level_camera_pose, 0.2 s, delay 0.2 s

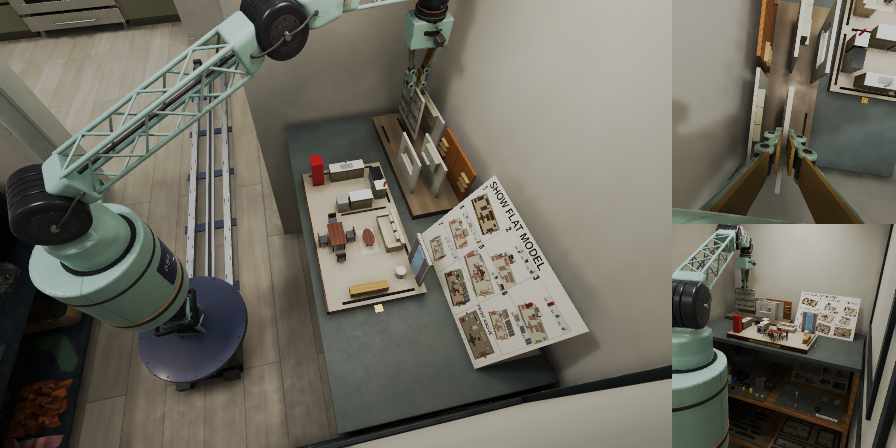R 263 717 1010, 0 100 0, -98 0 -22, 7. Base. Camera 949, -1 84 54, 100 1 0
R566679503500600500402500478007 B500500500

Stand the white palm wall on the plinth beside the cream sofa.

R563657490500600500402500478000
